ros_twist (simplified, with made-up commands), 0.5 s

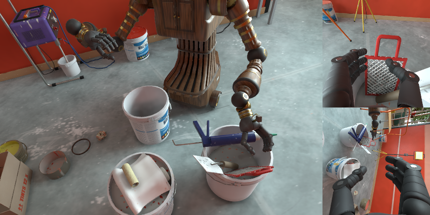R 552 -149 747, 8 92 -37, 3 37 93, 45, tips 0 -32 145, 23 30 146, 0 30 146, -23 30 146. L 573 564 417, 68 58 -45, 65 -76 -1, 44, tips 0 32 145, 23 -30 147, 0 -30 147, -23 -30 147. Camera 1144 511 1204, -57 -42 -71, -48 87 -13

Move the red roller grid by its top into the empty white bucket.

right_twist: {linear: {x: -0.001, y: -0.001, z: 0.000}, angular: {x: 0.00, y: 0.00, z: 0.00}}
right_gripper: {position: 0.044}
right_thumb: {thumb_x: 0.000, thumb_y: 0.000, thumb_z: 0.000}
right_index: {index_x: 0.000, index_y: 0.000, index_z: 0.000}
right_middle: {middle_x: 0.000, middle_y: 0.000, middle_z: 0.000}
right_ring: {ring_x: 0.000, ring_y: 0.000, ring_z: 0.000}
left_twist: {linear: {x: 0.041, y: 0.029, z: -0.011}, angular: {x: -0.01, y: -0.03, z: 0.00}}
left_gripper: {position: 0.034}
left_thumb: {thumb_x: 0.000, thumb_y: -0.011, thumb_z: 0.000}
left_index: {index_x: 0.000, index_y: 0.011, index_z: 0.000}
left_middle: {middle_x: 0.000, middle_y: 0.011, middle_z: 0.000}
left_ring: {ring_x: 0.000, ring_y: 0.011, ring_z: 0.000}
